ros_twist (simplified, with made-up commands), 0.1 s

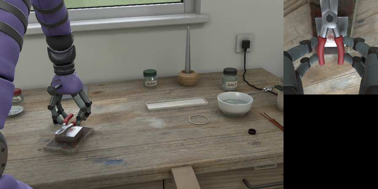R 408 345 66, 0 0 -100, -54 84 0, 42, tips 18 -29 146, 18 29 146, -18 32 146, -18 -32 146. Camera 12 -421 474, 62 69 -38, 73 -68 -4

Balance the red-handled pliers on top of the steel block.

twist: {linear: {x: -0.007, y: 0.005, z: -0.046}, angular: {x: 0.00, y: 0.00, z: 0.00}}
gripper: {position: 0.027}
thumb: {thumb_x: 0.000, thumb_y: 0.000, thumb_z: 0.000}
index: {index_x: 0.000, index_y: 0.000, index_z: 0.000}
middle: {middle_x: 0.000, middle_y: 0.000, middle_z: 0.000}
ring: {ring_x: 0.000, ring_y: 0.000, ring_z: 0.000}
